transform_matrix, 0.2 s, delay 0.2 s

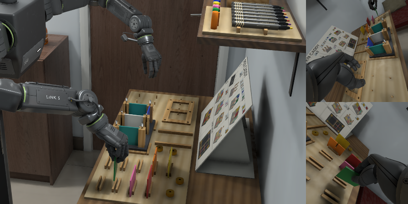R 491 -315 115, 0 0 -100, 100 -1 0, 0, tips 12 31 104, 19 42 106, 6 44 105, -8 34 52, -17 33 47. L 503 234 161, 0 0 -100, -63 77 0, 32, tips 13 -17 104, 20 -61 105, 5 -62 106, -9 -34 55, -18 -32 50. Base. Camera 726 -1442 868, -11 89 -44, 99 14 4
right matrix: 0.012 1.000 0.003 0.491 1.000 -0.012 0.002 -0.315 0.002 0.003 -1.000 0.115; gripper: 0.000; thumb: 0.012 0.031 0.104; index: 0.019 0.042 0.106; middle: 0.006 0.044 0.105; ring: -0.008 0.034 0.052; little: -0.017 0.033 0.047
left matrix: -0.773 -0.634 -0.001 0.503 -0.634 0.773 0.001 0.234 0.000 0.001 -1.000 0.161; gripper: 0.032; thumb: 0.013 -0.017 0.104; index: 0.020 -0.061 0.105; middle: 0.005 -0.062 0.106; ring: -0.009 -0.034 0.055; little: -0.018 -0.032 0.050
base: 0.000 0.000 0.000

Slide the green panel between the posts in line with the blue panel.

right matrix: 0.012 1.000 0.011 0.501 1.000 -0.012 0.001 -0.250 0.001 0.011 -1.000 0.183; thumb: 0.013 0.041 0.101; index: 0.019 0.042 0.104; middle: 0.005 0.041 0.104; ring: -0.008 0.034 0.049; little: -0.017 0.033 0.045
left matrix: -0.773 -0.635 0.000 0.503 -0.635 0.773 0.000 0.234 0.000 0.000 -1.000 0.161; thumb: 0.012 -0.016 0.104; little: -0.018 -0.033 0.049
